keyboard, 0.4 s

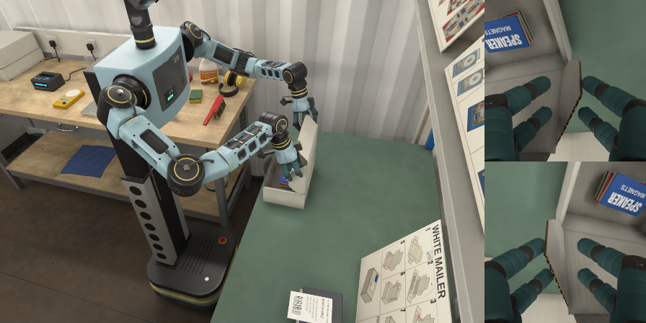R 131 794 813, 33 94 4, 4 -6 100, 30, tips 18 -27 131, 19 20 130, -19 21 131, -19 -20 130. L 209 794 1054, 25 94 -23, 56 6 82, 30, tips 19 24 131, 19 -22 131, -19 -22 131, -19 22 131. Base. Camera 1846, -4 67 74, 100 6 0

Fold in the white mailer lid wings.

R> d1 r35 s16 i6 e1 j5 z5 thumb -1 3 0 index 0 4 0 middle 0 4 0 ring 0 -5 0 L> d10 r34 w14 k2 q2 j7 z5 thumb -1 3 0 index 0 -3 0 middle 0 -3 0 ring 0 5 0
